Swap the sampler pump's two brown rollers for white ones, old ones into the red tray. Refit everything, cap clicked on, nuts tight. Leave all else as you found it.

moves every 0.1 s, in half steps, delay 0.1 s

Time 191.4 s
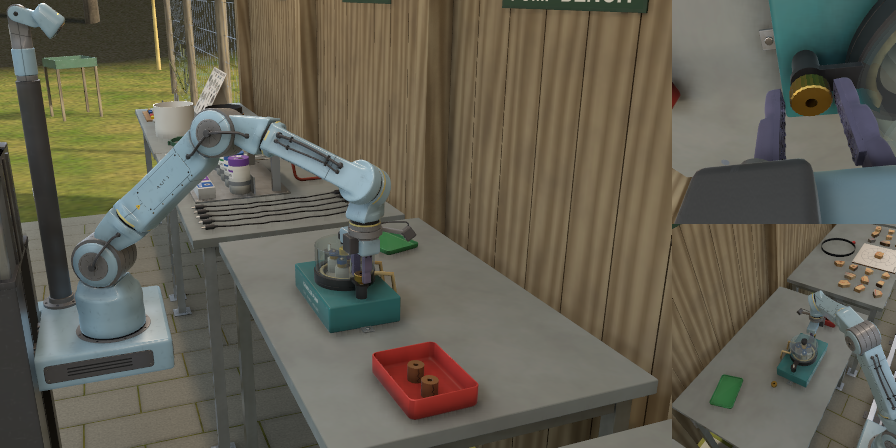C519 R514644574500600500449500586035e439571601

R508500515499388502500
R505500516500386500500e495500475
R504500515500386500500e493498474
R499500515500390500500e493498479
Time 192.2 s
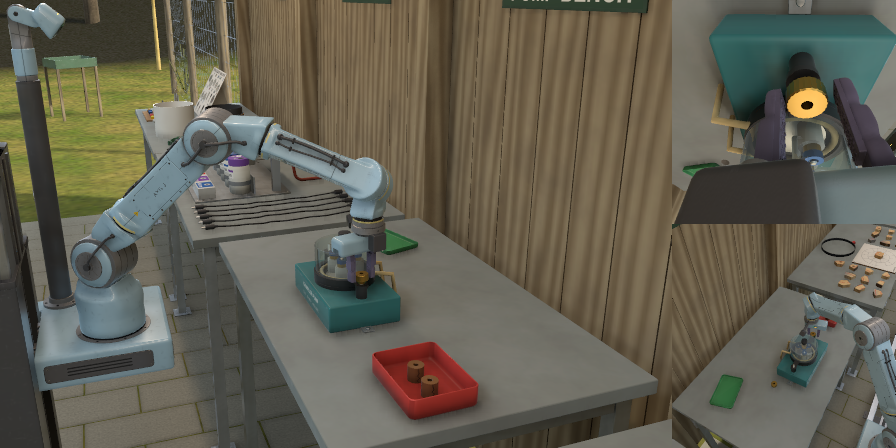C519 R515644580500600500421500439035e436571592

R485500508500386500500e485492477
R483500503500388500500e483494476
R484500501500392500500e484496474
R485500499500394500500
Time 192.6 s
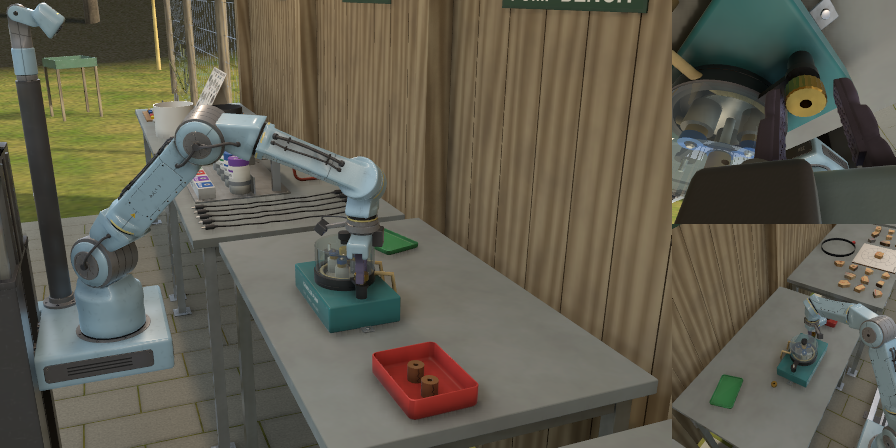C519 R512644582500600500493500400035e433569587

R485500495500392500500
R487500491500392500500
R487500489500394500500
R490502488500396500500
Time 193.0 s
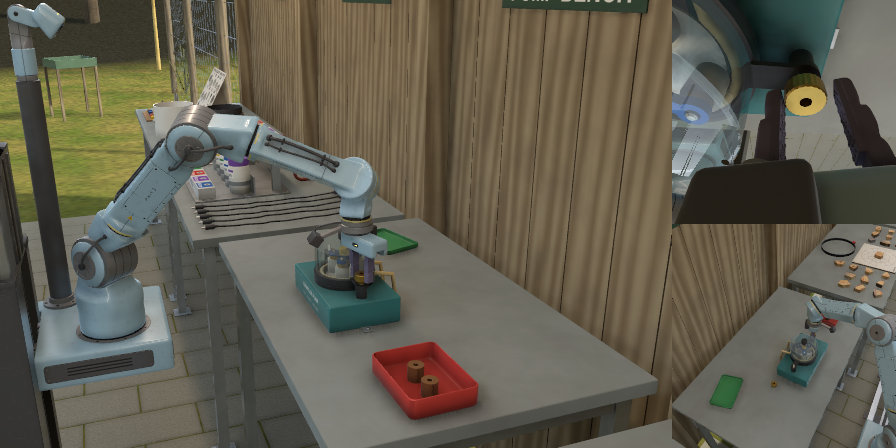C519 R509644581500600500567500426035e430569581

R494502486500396500500e492510467
R496500485500396500500e495512466
R501500485500400500500e499512470
R503500486500400500500e502514474
